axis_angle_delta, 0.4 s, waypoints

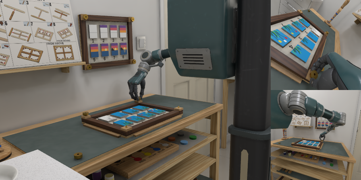R 568 -245 66, 0 0 -100, 1 100 0, 18, tips 14 31 124, 24 63 126, 6 63 125, -10 40 58, -21 41 53. Base. Camera -318 698 357, 68 -71 -19, -73 -69 -4

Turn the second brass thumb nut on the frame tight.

position: 0.0 0.0 0.0; rotation: 0.01 -0.01 -1.00 40.0; gripper: 0.3; thumb: 0.3 1.7 -0.5; index: -0.2 -0.9 -0.3; middle: 0.0 -0.6 -0.2; ring: 0.0 0.0 -0.1; little: 0.0 0.1 -0.1
base: 0.0 0.0 0.0
